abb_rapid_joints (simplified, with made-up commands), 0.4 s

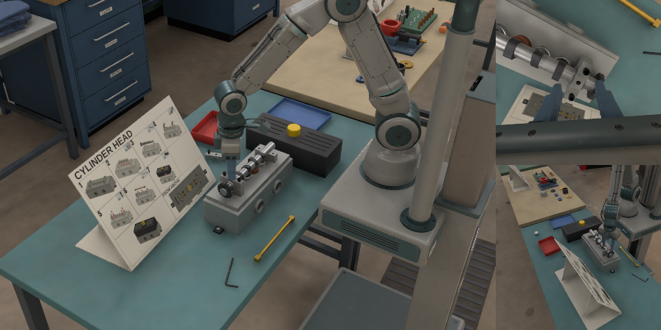R joints -23 22 19 116 -10 44 16, 409 285 172, 0 0 -100, -53 85 0, 44. Torso joints 554. Camera -289 1296 1144, 43 -66 -61, -84 -54 0
MoveAbsJ [-23.1,21.7,19.1,115.8,-10.2,43.5,16.3], v10, fine, tool0;
g_MoveTo 44.1;
Set_torso [553.9];

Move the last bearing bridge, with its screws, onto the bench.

MoveAbsJ [-32.9,19.1,7.9,116.1,-3.6,44.6,61.4], v150, fine, tool0;
g_MoveTo 22.1;
